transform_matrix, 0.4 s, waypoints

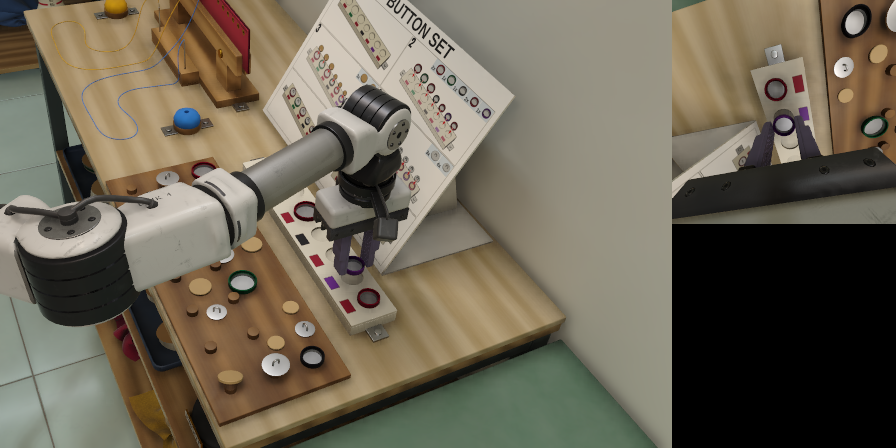R 823 69 51, 1 1 -100, -90 -44 -1, 29. Camera 716 -663 774, 8 74 -67, 100 -2 10
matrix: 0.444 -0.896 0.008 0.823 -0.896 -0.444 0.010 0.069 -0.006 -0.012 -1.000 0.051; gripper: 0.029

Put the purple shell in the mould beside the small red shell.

matrix: 0.457 -0.889 0.014 0.823 -0.889 -0.457 0.009 0.070 -0.002 -0.016 -1.000 0.033; gripper: 0.044
